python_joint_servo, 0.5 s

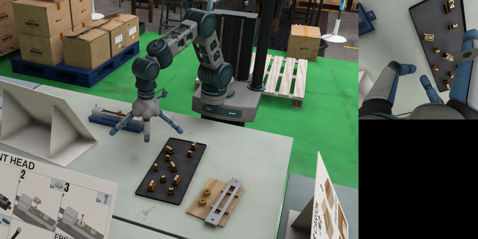R joints -4 27 21 97 0 62 -48, 588 -149 962, -1 0 -100, 91 41 0, 20, tips 0 -20 157, 124 0 138, 0 19 157, -124 0 138. Torso joints 583. Base. Camera 1657 306 1703, -83 -26 -50, -32 95 4
arm.servo_j([-0.062, 0.478, 0.367, 1.693, -0.003, 1.088, -0.832])
arm.gripper.move(0.020)
arm.move_thumb(0.000, -0.020, 0.157)
arm.move_index(0.124, 0.000, 0.138)
arm.move_middle(0.000, 0.019, 0.157)
arm.move_ring(-0.124, 0.000, 0.138)
torso.move(0.583)
base.move(0.000, 0.000, 0.000)

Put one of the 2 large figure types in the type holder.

arm.servo_j([-0.060, 0.311, 0.525, 1.580, -0.002, 1.037, -1.191])
arm.move_index(0.123, 0.000, 0.138)
arm.move_ring(-0.123, 0.000, 0.139)
